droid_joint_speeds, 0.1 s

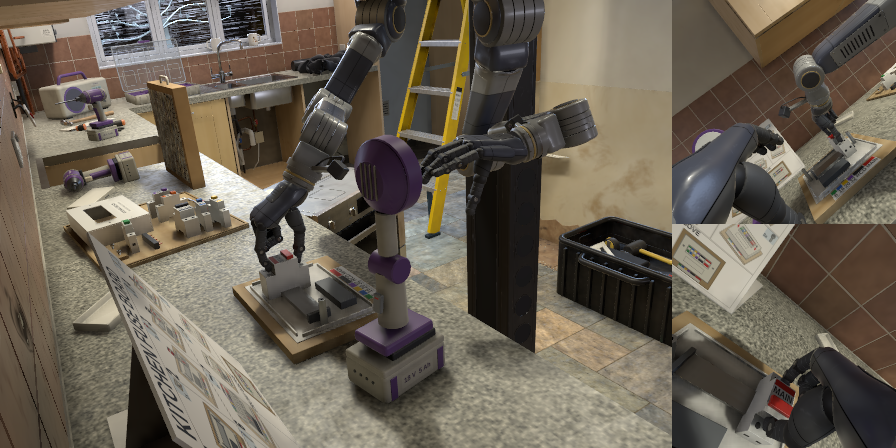R joints -26 56 -47 47 3 -74 64, 565 155 989, 2 -2 -100, 100 -2 2, 24, tips 18 19 124, 18 71 126, 6 45 62, -10 43 56, -22 42 51. L joints 77 -17 3 124 80 -99 -74, 315 310 1091, 62 -17 -76, -74 21 -65, 96, tips 15 12 123, 21 -106 124, 4 -106 125, -13 -107 122, -28 -104 102. Torso joints 728. Base. Camera 875 1000 1402, -42 -83 -37, -87 49 -10

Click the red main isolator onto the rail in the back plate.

[-0.01, -0.01, 0.00, -0.03, -0.01, 0.03, 0.01, 0.90, 0.000, 0.000, 0.000, 0.000, 0.000, 0.000, 0.000, 0.000, 0.000, 0.000, 0.000, 0.000, 0.000, 0.000, 0.000, 0.00, 0.00, 0.00, 0.00, 0.00, 0.00, 0.01, 0.00, 0.000, 0.000, 0.000, 0.000, 0.000, 0.000, 0.000, 0.000, 0.000, 0.000, 0.000, 0.000, 0.000, 0.000, 0.000, -0.001, 0.000, 0.000, 0.00]
